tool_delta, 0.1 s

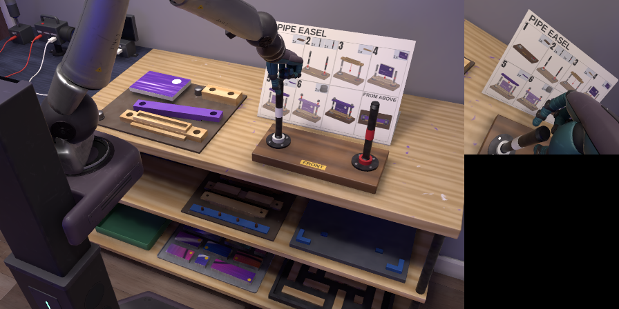R 97 632 1061, 0 100 0, 59 0 81, 11, tips 6 28 124, 25 64 126, 6 45 69, -10 42 62, -22 40 56. Base. Camera 847, -3 63 78, 100 4 0

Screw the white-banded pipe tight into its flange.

R500500500500500500489t497510499i504491498m500500499l500500500 B500500500
